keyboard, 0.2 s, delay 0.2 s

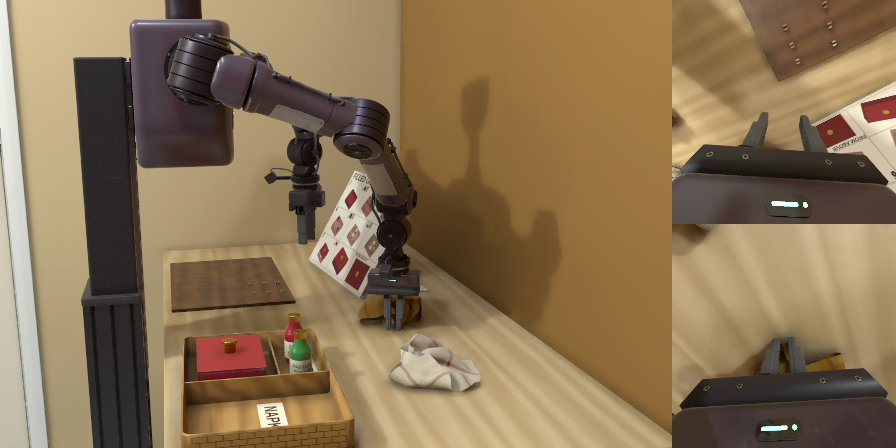R 121 560 1632, 0 100 0, -98 0 19, 12. L -76 407 1841, 1 100 0, 31 0 95, 45. Base. Camera 573, 0 20 98, 100 1 0

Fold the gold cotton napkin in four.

R> x7
